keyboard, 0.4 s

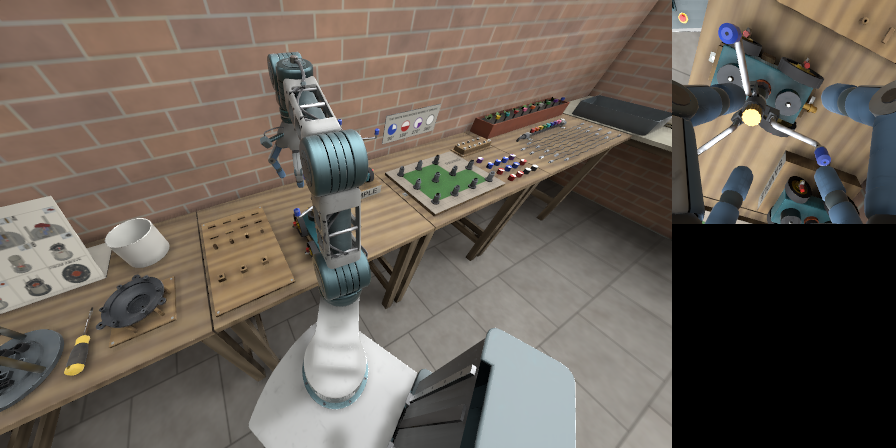R -111 389 593, 0 100 1, -13 -1 99, 90, tips 0 -54 157, 54 0 157, 0 54 158, -55 0 158. Base. Head -54 46. Camera 1556, 0 72 69, 100 0 0

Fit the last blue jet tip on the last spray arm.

> a1 r8 s27
